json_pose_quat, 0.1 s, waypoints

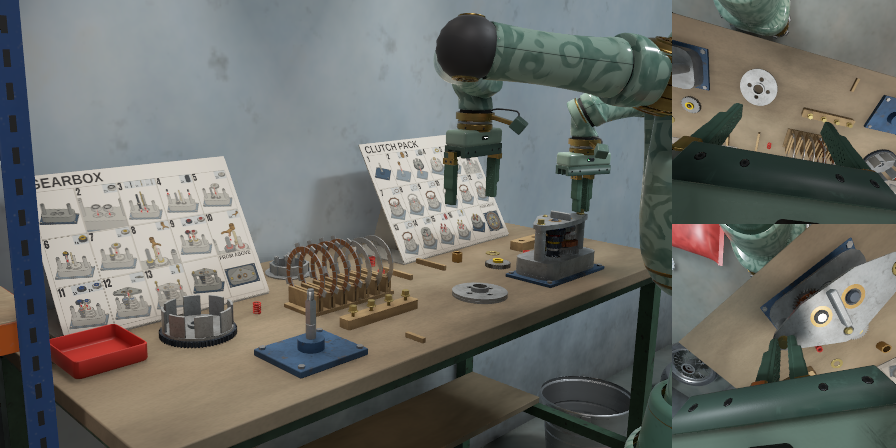R 380 -127 141, -1 1 -100, 40 92 0, 12. L 379 274 218, 1 0 -100, 0 100 0, 110. Base. Camera -457 1378 466, 72 -66 -22, -67 -74 0
{"right": {"position": [0.380, -0.127, 0.141], "rotation": [0.006, -0.202, -0.979, -0.001], "gripper": 0.012}, "left": {"position": [0.379, 0.274, 0.218], "rotation": [0.004, 0.000, 1.000, 0.001], "gripper": 0.110}, "base": [0.000, 0.000, 0.000]}

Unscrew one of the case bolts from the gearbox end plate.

{"right": {"rotation": [0.004, 0.045, -0.999, -0.004], "gripper": 0.000}, "left": {"rotation": [0.000, 0.000, 1.000, 0.000]}}
